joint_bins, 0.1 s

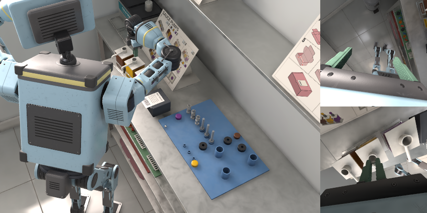R joints 116 31 -86 88 -90 95 114, 554 -162 200, -1 -1 -100, -84 -54 1, 12. L joints 138 53 -69 118 122 -115 76, 358 244 407, 0 0 -100, 0 -100 0, 110. Torso joints 415. Base. Camera -948 -633 1578, 64 14 -76, 22 -97 1

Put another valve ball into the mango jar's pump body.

128 127 128 127 128 128 128 0 128 128 128 128 128 128 128 255 128 128 128 128
